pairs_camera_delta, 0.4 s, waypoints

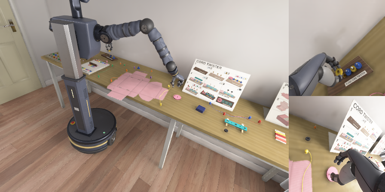R 262 -87 1211, -8 80 59, 91 -18 38, 34, tips 15 22 124, 24 71 126, 7 71 125, -10 40 66, -21 39 59. L -425 -557 1760, -7 81 58, -69 38 -62, 18, tips 15 -30 124, 24 -63 125, 6 -63 125, -10 -41 59, -22 -40 54. Base. Camera 723, 8 -81 -59

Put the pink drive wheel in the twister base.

R: position x=+20 y=+64 z=+7 rotation rx=-0.3 ry=+1.9 rz=+1.1 grip=+1 thumb thumb_x=+0 thumb_y=+1 thumb_z=+0 index index_x=+0 index_y=+0 index_z=+0 middle middle_x=+0 middle_y=+1 middle_z=+0 ring ring_x=+0 ring_y=+0 ring_z=+0 little little_x=+1 little_y=+0 little_z=+0 | L: position x=-5 y=+0 z=+18 rotation rx=+0.6 ry=-1.3 rz=-0.6 grip=-15 thumb thumb_x=+0 thumb_y=-5 thumb_z=-1 index index_x=+0 index_y=+2 index_z=+0 middle middle_x=+0 middle_y=+2 middle_z=-1 ring ring_x=+1 ring_y=+1 ring_z=+1 little little_x=+0 little_y=+0 little_z=+0 | base forward=+0 left=+0 turn_left=+0.0
